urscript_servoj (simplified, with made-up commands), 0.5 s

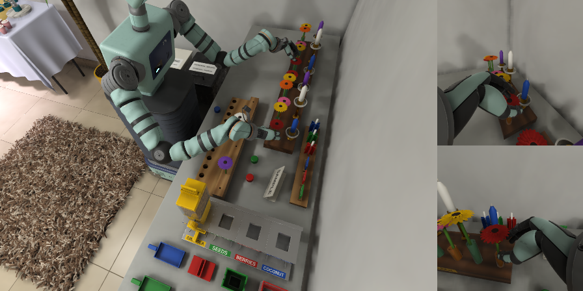R joints 48 37 -24 90 62 -61 80, 652 -128 121, 15 70 -70, 98 -21 0, 28, tips 13 19 105, 17 60 106, 4 60 106. L joints 51 9 3 96 5 -114 135, 660 284 189, 71 -5 -70, -7 -100 0, 29, tips 12 -19 105, 18 -60 106, 3 -60 105. Torso joints 191. Base. Camera 693 -711 898, -25 49 -84, 94 35 -7
right: servoj([0.8398, 0.6504, -0.4127, 1.5771, 1.0874, -1.0593, 1.3895])
right: rq_move(165)
right: set_thumb([0.013, 0.019, 0.105])
right: set_index([0.017, 0.060, 0.106])
right: set_middle([0.004, 0.060, 0.106])
left: servoj([0.8837, 0.1528, 0.0565, 1.6778, 0.0935, -1.9935, 2.3487])
left: rq_move(164)
left: set_thumb([0.012, -0.019, 0.105])
left: set_index([0.018, -0.060, 0.106])
left: set_middle([0.003, -0.060, 0.105])
set_torso([0.191])
set_base([0.000, 0.000, 0.0000])

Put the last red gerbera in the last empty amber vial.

right: servoj([0.8451, 0.7159, -0.3822, 1.6201, 1.1679, -1.1047, 1.3980])
right: rq_move(164)
right: set_middle([0.004, 0.061, 0.105])
left: set_thumb([0.013, -0.019, 0.105])
set_base([0.000, 0.000, 0.0002])
